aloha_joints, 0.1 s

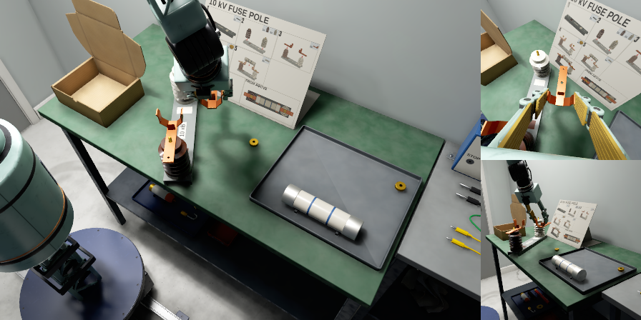R joints 52 34 130 -112 -35 -150, 528 -350 189, 43 31 -85, 57 -82 0, 68. Torso joints 231. Base. Camera -73 -871 918, 49 35 -80, 55 -83 -3
[0.913, 0.589, 2.269, -1.954, -0.609, -2.622, 0.39, 0.231, 0.000, 0.000, 0.000]

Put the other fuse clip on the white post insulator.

[0.858, 0.523, 2.323, -1.921, -0.617, -2.591, 0.31, 0.231, 0.000, 0.000, 0.000]
